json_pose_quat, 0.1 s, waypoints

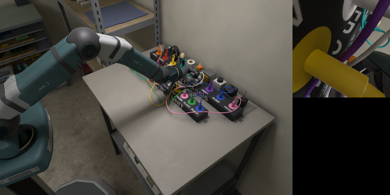R 844 84 908, 79 -48 -38, 50 87 -7, 0, tips 17 36 106, 18 56 109, 7 46 62. Base. Camera 349 -540 1537, 23 69 -69, 92 -38 -8
{"arm": {"position": [0.844, 0.084, 0.908], "rotation": [0.529, 0.196, 0.808, -0.171], "gripper": 0.000, "thumb": [0.017, 0.036, 0.106], "index": [0.018, 0.056, 0.109], "middle": [0.007, 0.046, 0.062]}, "base": [0.000, 0.000, 0.000]}

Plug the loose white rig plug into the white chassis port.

{"arm": {"position": [0.841, 0.082, 0.900], "rotation": [0.525, 0.193, 0.811, -0.174], "gripper": 0.001, "thumb": [0.020, 0.056, 0.094], "index": [0.023, 0.036, 0.094]}, "base": [0.000, 0.000, -0.001]}
